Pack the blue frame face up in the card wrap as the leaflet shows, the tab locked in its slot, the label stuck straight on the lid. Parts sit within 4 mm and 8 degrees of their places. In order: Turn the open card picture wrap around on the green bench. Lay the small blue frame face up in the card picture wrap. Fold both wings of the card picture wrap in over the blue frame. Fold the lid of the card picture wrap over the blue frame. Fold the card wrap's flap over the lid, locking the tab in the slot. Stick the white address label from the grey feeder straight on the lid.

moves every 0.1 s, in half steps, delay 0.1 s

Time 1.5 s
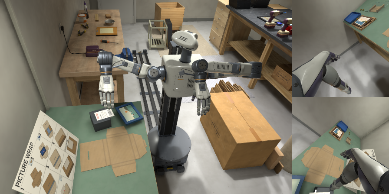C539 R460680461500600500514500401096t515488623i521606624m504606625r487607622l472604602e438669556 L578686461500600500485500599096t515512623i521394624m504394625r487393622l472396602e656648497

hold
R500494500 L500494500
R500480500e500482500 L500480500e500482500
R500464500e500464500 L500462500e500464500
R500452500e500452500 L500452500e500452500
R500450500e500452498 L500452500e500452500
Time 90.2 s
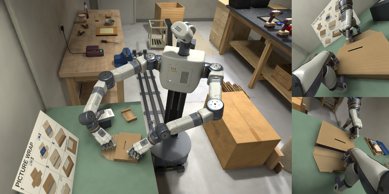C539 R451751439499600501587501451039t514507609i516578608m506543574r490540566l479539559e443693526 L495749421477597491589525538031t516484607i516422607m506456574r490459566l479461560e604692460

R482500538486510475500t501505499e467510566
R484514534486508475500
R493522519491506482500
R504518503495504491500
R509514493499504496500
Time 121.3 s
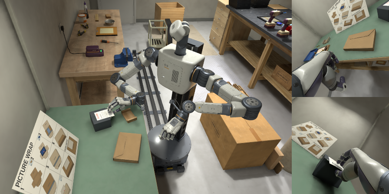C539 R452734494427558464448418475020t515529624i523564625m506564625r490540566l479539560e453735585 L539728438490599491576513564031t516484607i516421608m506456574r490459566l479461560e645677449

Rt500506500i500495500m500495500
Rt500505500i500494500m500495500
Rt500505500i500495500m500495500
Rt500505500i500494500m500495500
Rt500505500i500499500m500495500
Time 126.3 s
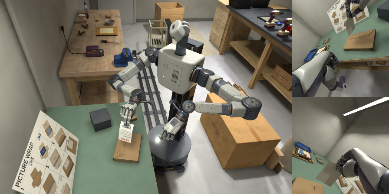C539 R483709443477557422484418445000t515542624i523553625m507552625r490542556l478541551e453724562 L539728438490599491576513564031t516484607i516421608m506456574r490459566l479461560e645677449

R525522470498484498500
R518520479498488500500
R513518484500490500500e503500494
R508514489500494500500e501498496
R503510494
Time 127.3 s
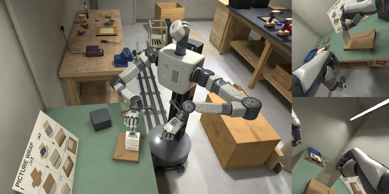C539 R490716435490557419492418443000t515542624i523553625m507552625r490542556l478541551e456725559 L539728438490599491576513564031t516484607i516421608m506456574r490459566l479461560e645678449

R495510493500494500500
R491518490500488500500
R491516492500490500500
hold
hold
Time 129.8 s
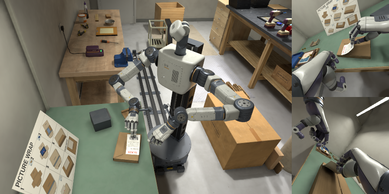C539 R491733444495566425495425434000t515542624i523553625m507552625r490542556l478541551e453728568 L524732434490599509583503555031t516484607i516421608m506456574r490459566l479461560e632676444

R503528509516500499500
R503528507518500499500
R501518504
hold
R500500500502500500500
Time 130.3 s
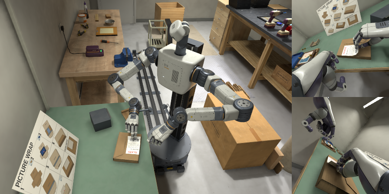C539 R491740447496575434494434425000t515542624i523553625m507552625r490542556l478541551e451725568 L524732434490599509583503555031t516484607i516421608m506456574r490459566l479461560e632676443

hold
hold
hold
L473514481506504501500
L446528461512506502500
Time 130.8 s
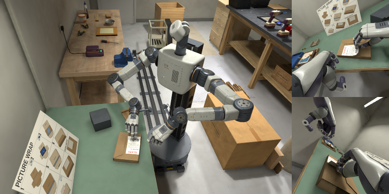C539 R491740447495576435494435425000t515542624i523553625m507552625r490542556l478541551e451725567 L524732434490599509583503555031t516484607i516421608m506456574r490459566l479461560e632676443

L427538450514506502500e426510480
L427538450514506502500e422510483
L432542456514504502500
L439544464514504502500
L456538475512502500500
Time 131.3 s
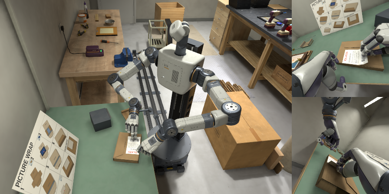C539 R491740447495576435494435425000t515542624i523553625m507552625r490542556l478541551e451725567 L508740423490597521586498551031t516484607i516421608m506456574r490459566l479461560e614679439

R500500500 L476528486508500499500
L488520496506500499500
R502498502498500500500 L492518499506500499500
R500488500492500501500 L494510499
R498478498486500502500
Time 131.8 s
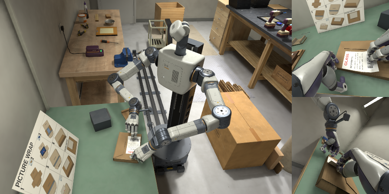C539 R491740447495575434494434425000t515542624i523553625m507552625r490542556l478541551e451725568 L501747420491595530587493549030t516484607i516422607m506456574r490459566l479461560e605684439

R499472494484500501500
R500470488484500501500e508510499
R499470484486500500500 Li499498501
R499468482490500500500 Li499497502
R500468478490500500500
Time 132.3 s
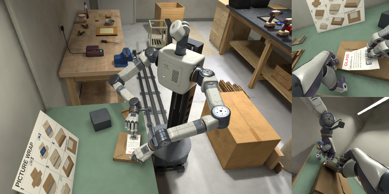C539 R491733444495566425495425434000t515542624i523553625m507553625r490542556l478541551e453728568 L501747420490595530587493550030t516484607i516423607m506456574r490459566l479461560e605684439

R496468473489500502500
R497476471488500500500 L500506500i499497502
R497478471488500500500 Li499497501
R497484471492500501500 Li499496501
R495482469
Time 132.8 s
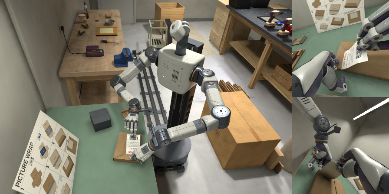C539 R491726438495559419495419441000t515542624i523553625m507553625r490542556l478541551e456729564 L501747420490595530587493550030t516484607i516423607m506456574r490459566l479461560e605684439

R496488475
R498490486 Li499496502
R497492495
R496488499 Li499495502
R495488503
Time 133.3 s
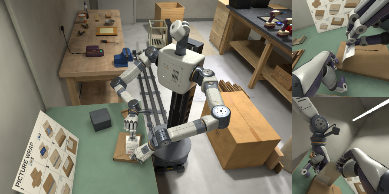C539 R490722433494557418496418443000t515542624i523553625m507553625r490542556l478541551e457728560 L501747420490595530587493550030t516484607i516422607m506456574r490459566l479461560e605684439

R495488505
Li499495502
R498498502
hold
hold
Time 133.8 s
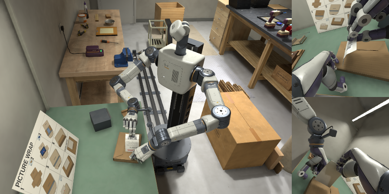C539 R489719434494557418496418443000t515542624i523553625m507553625r490542556l478541551e456726560 L501747420490595530587493550030t516484607i516422607m506456574r490459566l479461560e605684439

hold
hold
Li499495502
R499502496
hold
Rt501516493i499494498m499493496
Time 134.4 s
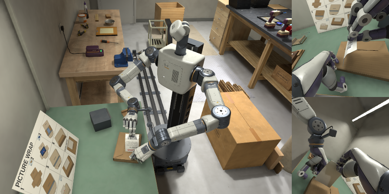C539 R489719434494557418496418443000t515542624i523553625m507553625r490542556l478541551e456726560 L501747420490595530587494550030t516484607i516422608m506456574r490459566l479461560e605684439

hold
hold
R499504496500502500500
R499508492500504500500e505502493
R500510490500504500500
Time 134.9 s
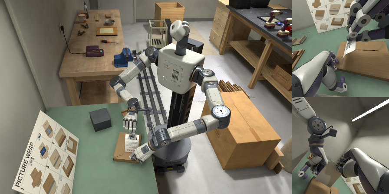C539 R489720433494557418496418443000t515542624i524553625m507553624r490542556l478541551e456726560 L501747420490595530587494550031t516484607i516422608m506456574r490459566l479461560e605684439

R497510491500504500500
R497512493500504500500
R499514496500504500500 Li499495501
R500512500
R501510508
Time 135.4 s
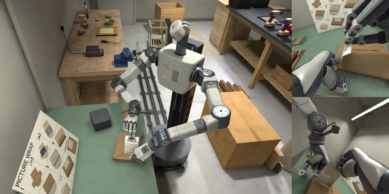C539 R489722432491557418494418443000t515542624i524553625m507553624r490542556l478541551e458728558 L501747420490595530587494550031t516484607i516422608m506456574r490459566l479461560e605684439

R501512518
R502516527502500498500
R501520529506500499500
R502522527511500498500
R502526525512500498500
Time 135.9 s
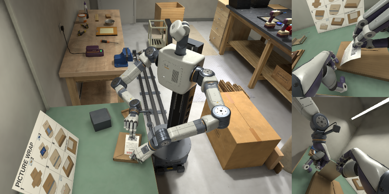C539 R490725437491558419493419442000t515542624i524553625m507553624r490542556l478541551e457730563 L501747420490595530587493550031t516484607i516421607m506456574r490459566l479461560e605684439

R500528524512500498500
R502532523510500500500e487494516 Li499497502
R503534521510500500500
R501532516512500498500
R500532512514500498500
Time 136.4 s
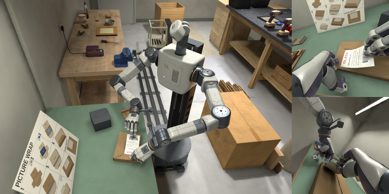C539 R490733444491566425492425435000t515542624i524553625m507553624r490542556l478541551e454729567 L500747420490595530587494550031t516484607i516421607m506456574r490459566l479461560e605684439

R499530508516500499500
R499528506516500499500
R500518502512500498500
hold
R498502498
